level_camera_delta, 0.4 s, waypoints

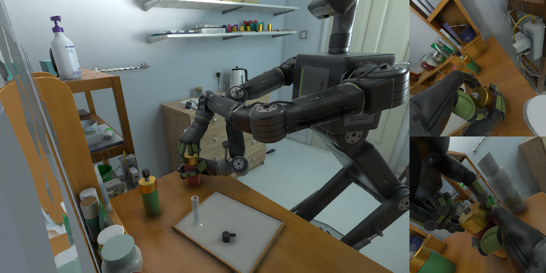R -110 451 713, -88 20 -43, -44 0 90, 9, tips 15 32 122, 21 63 124, 5 50 123, -12 56 120, -27 72 109. L -73 391 729, 0 100 0, 68 0 73, 50, tips 16 -13 125, 24 -79 125, 6 -78 126, -10 -40 66, -21 -39 60. Base. Camera 510, -2 39 92, 100 5 0

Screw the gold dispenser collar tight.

R500500500500500500491t499521493i500492498m499499500r500496498l501497500 L499501501501582499482t502463489i498520496m500519493r500500496l501499496 B500500500
